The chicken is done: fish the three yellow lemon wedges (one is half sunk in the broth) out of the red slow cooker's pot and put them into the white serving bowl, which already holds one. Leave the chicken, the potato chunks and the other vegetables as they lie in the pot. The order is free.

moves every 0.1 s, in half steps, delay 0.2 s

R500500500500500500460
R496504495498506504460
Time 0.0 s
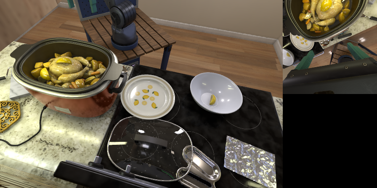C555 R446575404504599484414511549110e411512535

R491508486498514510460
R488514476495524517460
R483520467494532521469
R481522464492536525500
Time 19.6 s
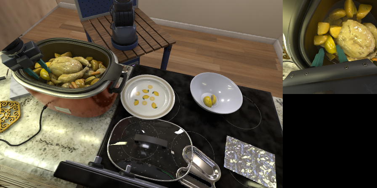C555 R404620356515598510582482554040e478507426

R501512502505500491500
R503508503505500491500e494514477
hold
hold
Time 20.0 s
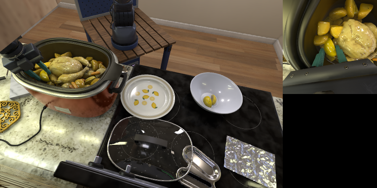C555 R404621356519597513581477554037e477508424

R501504502502500499500
hold
R501504502
hold
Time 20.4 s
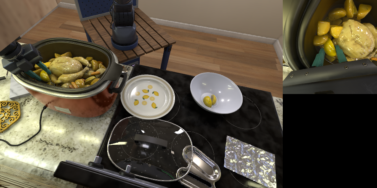C555 R405622356522597514580474554037e477510422

hold
R501504502500500500497
hold
hold
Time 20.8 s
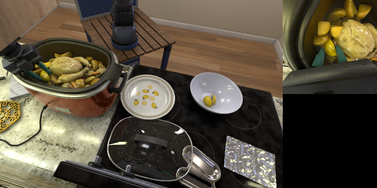C555 R405622356522597515580474554037e477510422

hold
R501504502500500500497
hold
R501502502500500500497
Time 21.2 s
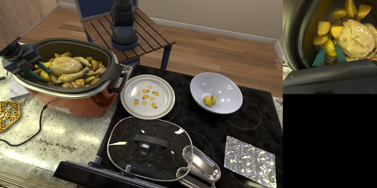C555 R405622356522597514580474554034e477510422

R503496500497500503497
R504488499493500504497
R506480498485500507497
R504474499479500509497
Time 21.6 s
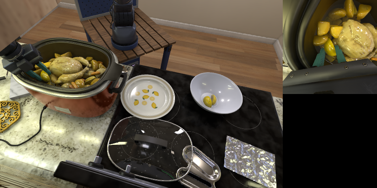C555 R405622357521597514580475554033e477509423

R503472500473500514497
R503470500467500517497
R501466502462500520497
R500460503461500522497
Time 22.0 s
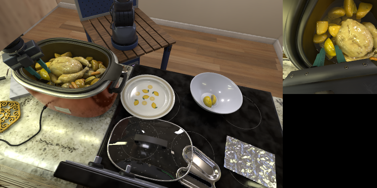C555 R405618356517598504581484556032e478505430

R501450507461500522497
R500442510464500519497
R500440513467500517497
R502448512473500514497
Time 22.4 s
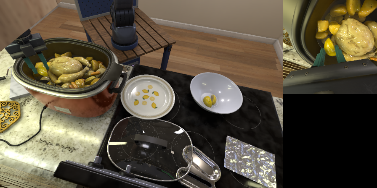C555 R406611357504598481582508557032e478495453

R501466507482500510497
R501482504491500505497
R500494500497500500497
R500498500500500500497
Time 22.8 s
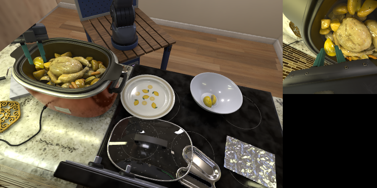C555 R406603359497594467581522555032e476491468

R500500500500500500497
R500500500500500500497
R507488499495498504500
R517470496489492512497
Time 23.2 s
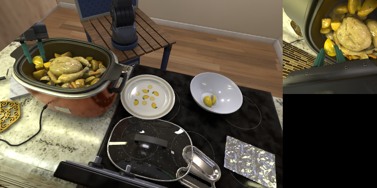C555 R406603359497594466581523555032e475491468

R534454491484486521500
R549446484479480528500
R565448475477476532500
R577452471478472533500
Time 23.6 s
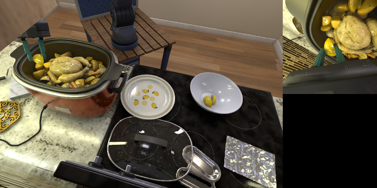C555 R408599358493592462577529556032e474490475

R590462465481470534500
R598472462484468534500
R604480457487468534500
R608486456488466533500
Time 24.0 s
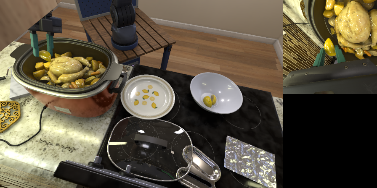C555 R420592354483585449561549562032e469489490

R613490455489466534500
R618494458491466533500
R623496461494466533500
R626496465495464535497
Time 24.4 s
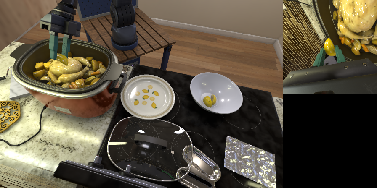C555 R437589346478577440538564567032e469489493

R631498468497464534500
R634498471497464534500
R639500477499464534500
R640502482501464533497
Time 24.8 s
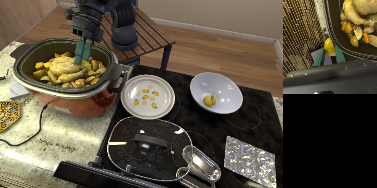C555 R457588340476570433510571570032e472489491

R642504488504466533500
R644504493505466532500
R644504499507468531497
R645506503507468531497
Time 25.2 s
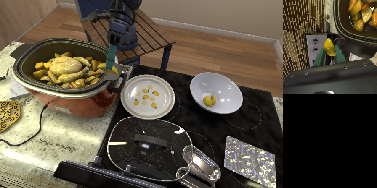C555 R480589337477566428482569570032e476489487

R643510508510466531500
R644514512510466531497
R640516517511464532497
R638520524511464532500
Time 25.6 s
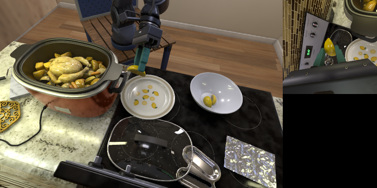C555 R504590337478565427458561567032e481489482

R632522529512464531497
R627526533512464531497
R621528538513464528500
R617530542513464528497
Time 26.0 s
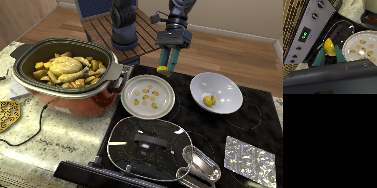C555 R530593341481566427432545558032e488490477

R612534546514464530500
R606536548514464530497
R604542552516464529497
R601544552517464527497
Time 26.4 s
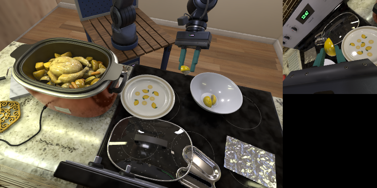C555 R547598347484568429417530547032e492491474

R604554549521464526500e554514474
R605566543523464525500
R604582536526468520500
R600592524528472516500
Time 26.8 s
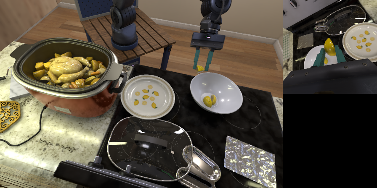C555 R564605355487573433405512531032e499493470

R587592515529478510500
R566582505525486505500
R542560502518492503500
R523534499510496500497
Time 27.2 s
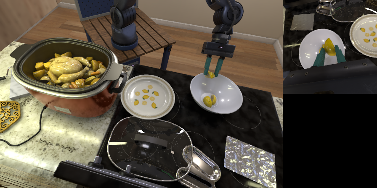C555 R580619360490581443401498515032e511497461

hold
R502502499502500499497
R500498500500500500497
R500498500500500500497
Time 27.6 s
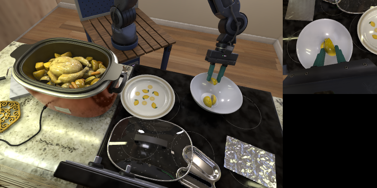C555 R586627360491585449401496511032e516501455

hold
hold
R498524494
R497548490
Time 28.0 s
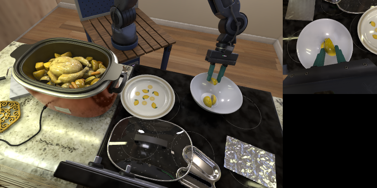C555 R586627360491586449401496511032e516501455

R496572485
R496578485
R494574487
R496564488
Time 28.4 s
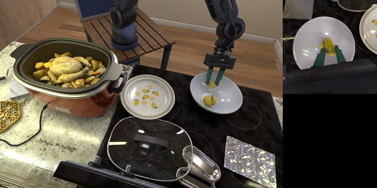C555 R586633359491586449401496511032e519503452

R494550489
R496540493500500500516
R499524496
hold
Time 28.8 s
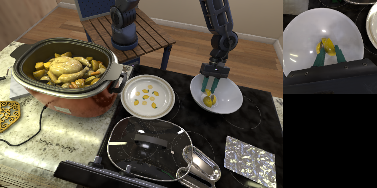C555 R585644356491586449401496511032e524506448

hold
R500500500
hold
hold
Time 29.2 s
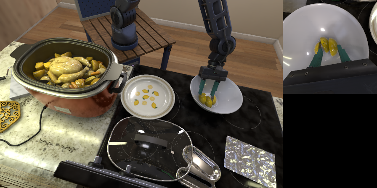C555 R585647356491586449401496511048e526508446

R502466506497500497500
R504430512493500495500
R508388519490500490500
R505370522487500490497
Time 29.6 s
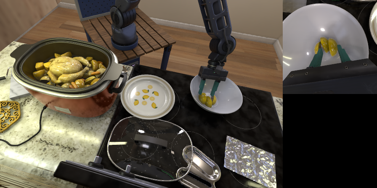C555 R585647356491586449401496511048e526507447

R490360516484504487500
R469360507483510485500
R438376491480516482500
R411394477479522484500
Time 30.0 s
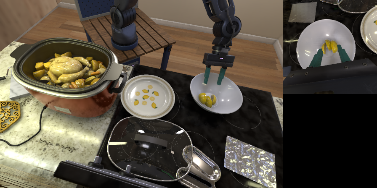C555 R585627359496582443401503511048e515500458

R387416466479526484497
R373430461482528484500
R364440463485530484497
R361446469486532486500
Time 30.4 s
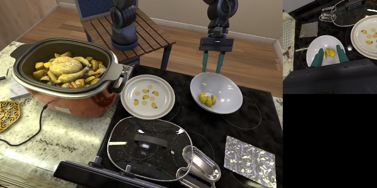C555 R573608356497576435403514521042e502494469

R358452471490534488497
R356458478493534488500
R354464482497534490500
R351468488498534491500
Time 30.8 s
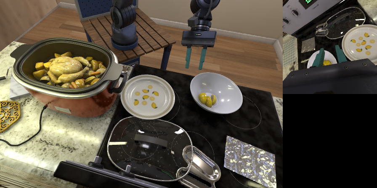C555 R547598350490570430411526538036e489490478

R350474490502536493500
R348478494505536493500
R348484500508536494500
R349488504511536494500
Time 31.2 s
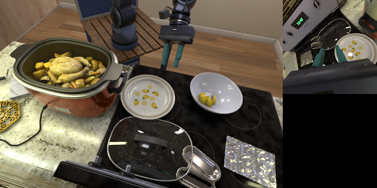C555 R526593348481570431420530552036e483489483

R350492509512536496500
R350496512515536496500
R348500516517536496500
R347504518520536496500
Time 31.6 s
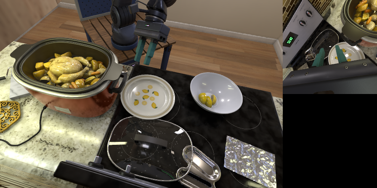C555 R498591348470575442436529571036e477489487

R350512522523534497500
R354524521527534496500
R369546516533530496500
R390566510540524496500
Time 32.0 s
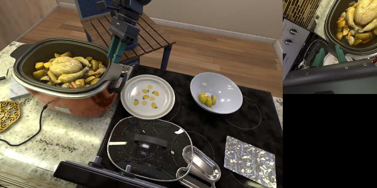C555 R473592352461582458452521585036e475489487

R417582503543516496500
R441588497543510496500
R465580495537506495500
R479564494529504497500
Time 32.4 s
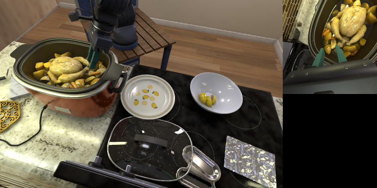C555 R456601353459589479464505593036e479490476

R489538496517502499500
R496518498
hold
hold
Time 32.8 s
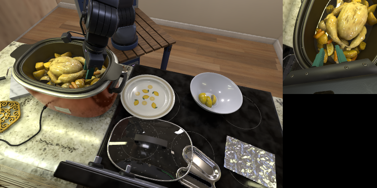C555 R451612352461592497466489593036e484493461

R500500500
hold
R500502500
R499508498
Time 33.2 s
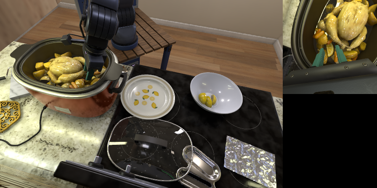C555 R451613352461592498466488593036e485493460

R499512498500502500500
R497514497
R496514498
R496514498
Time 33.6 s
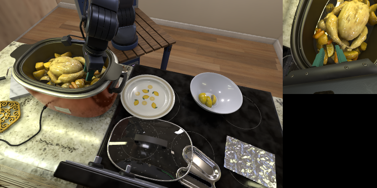C555 R451615352461592498467488593036e485494459

R494514499
R496512501
R496512501
R494512499
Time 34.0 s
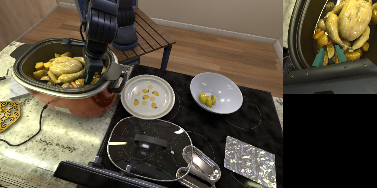C555 R450617352461592498467488594036e485494457

R494512499499502498500
R494512499496502498500
R494512499493500498500
R493514498
